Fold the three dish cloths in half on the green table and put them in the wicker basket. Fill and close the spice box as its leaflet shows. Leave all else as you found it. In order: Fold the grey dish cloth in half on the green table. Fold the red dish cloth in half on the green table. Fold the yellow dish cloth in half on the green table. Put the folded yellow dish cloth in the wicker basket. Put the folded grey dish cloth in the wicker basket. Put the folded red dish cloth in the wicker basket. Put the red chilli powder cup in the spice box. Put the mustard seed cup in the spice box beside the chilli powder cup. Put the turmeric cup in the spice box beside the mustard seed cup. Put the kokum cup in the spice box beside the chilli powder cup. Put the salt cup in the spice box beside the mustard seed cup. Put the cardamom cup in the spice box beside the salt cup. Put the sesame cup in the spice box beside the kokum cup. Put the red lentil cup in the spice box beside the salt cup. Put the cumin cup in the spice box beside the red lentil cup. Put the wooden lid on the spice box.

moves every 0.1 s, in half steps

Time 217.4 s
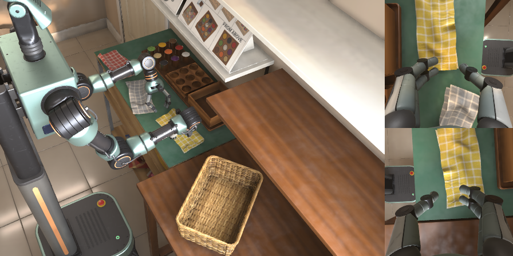C548 R501841549483591539586494551040t500471646i512528647m488528646e443793484 L476841590526590466414505449040t500529645i512472646m488472646e391793572

hold
R500498500 L500498500
R510494505 L508494505502500500500
R521492510498500498500 L515490510
R529488515496500496500 L523488511504500502500
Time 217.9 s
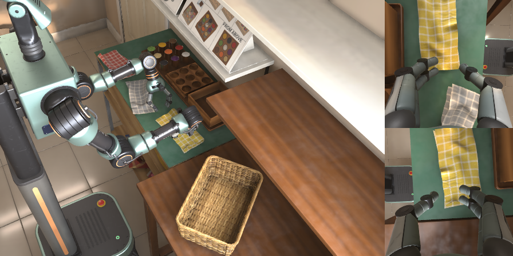C548 R504840550483591538586494551040t500471646i512528647m488528646e445792486 L478840591526591467414506449040t500529645i512472646m488472646e393792573

R532486520496500496500 L529488513506500503500
R538484520494500495500 L532486516506500501500
R542484521494500495500 L532484518506500501500
R542484523495502493500 L532482518508498503500
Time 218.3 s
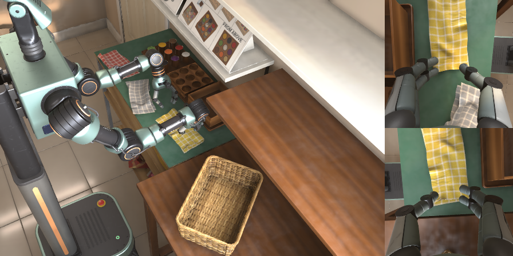C548 R512837554486593535586493551040t500471646i512528647m488528646e453786491 L485837595524592470414506450040t500529645i512472646m488472646e400788576

R540484521497502494500 L532484516508498503500
R540484521496500496500 L532484516506500501500
R538484518496500496500 L529486515506500501500
R530486515496500496500 L525486513506500501500
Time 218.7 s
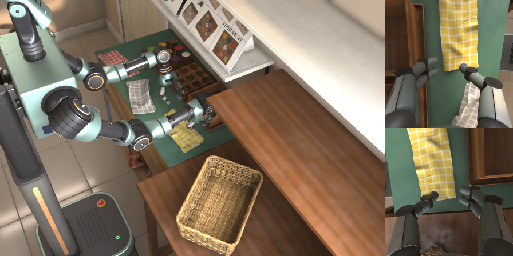C548 R520835558489594532586492551040t500471646i512528647m488528646e461779496 L491835598523594475414507449040t500529645i512472646m488472646e407783578

R523490513496500496500 L519488510
R511492505 L510492505502500500500
hold
hold
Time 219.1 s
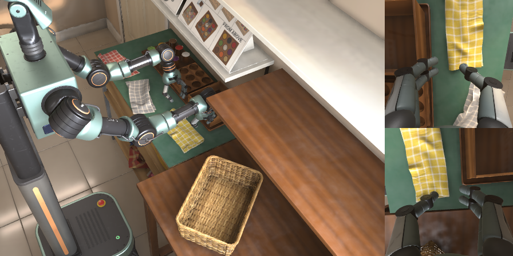C548 R525833561491595530585492551040t500471646i512528647m488528646e464775498 L495833600522595477414508450040t500529645i512472646m488472646e410780579

hold
R498500500 L498500498
R498510500e504506502 L498508500e504506502
R498524500e504522500 L498524500e504524502
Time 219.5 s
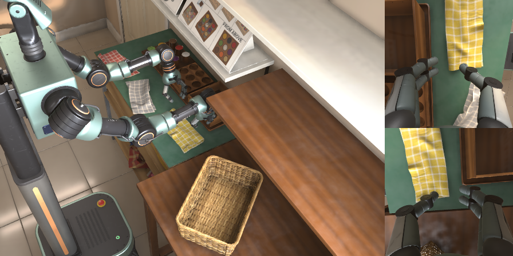C548 R525834561491595531585491551040t500471646i512528647m488528646e464776498 L495834600522595477414508450040t500529645i512472646m488472646e410781579

R496538498e504536500 L498538500e502536502
R498544500e504538500 L498544500e502540502
R498542500e504538500 L498542500e502540502
R498530498e504536500 L498532498e504536502
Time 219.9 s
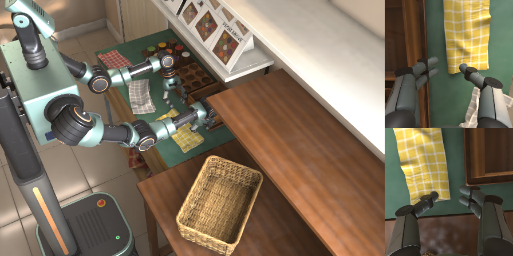C548 R525844561491595531585491551040t500471646i512528647m488528646e464785498 L495844600522595477414508450040t500529645i512472646m488472646e410790579

R498512498e504520500 L498514498e504520502
hold
hold
hold
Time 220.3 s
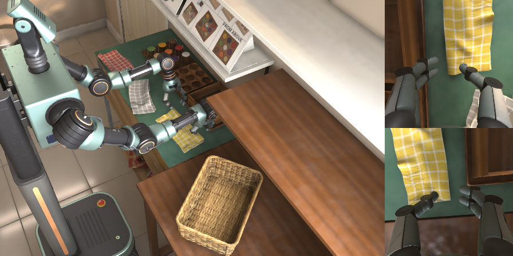C548 R525845561491595531585491551040t500471646i512528647m488528646e464788498 L495845600522595477414508450040t500529645i512472646m488472646e410793579

hold
R494516499500496500500 L496514500500494500500
R492532499500492500500 L496530500500490500500
R492536497500492500500 L494538499500490500500
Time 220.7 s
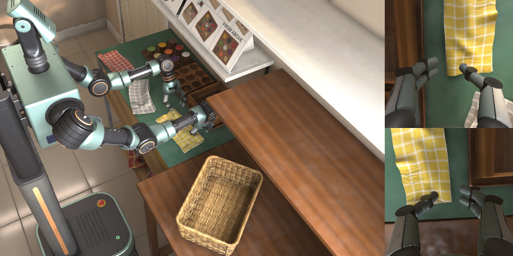C548 R524849561490595530584492554040t500471646i512528647m488528646e464788498 L495849600523595478416508446040t500529645i512472646m488472646e409794579

R496534498500494500500 L496536500502492500500
R496536498500496500500 L496536500502494500500
R496536498t500501500 L498534500t500498500i500502500m500502500
R498520498t500506499i500496500m500497500 L496522500t500494499i500504500m500503500
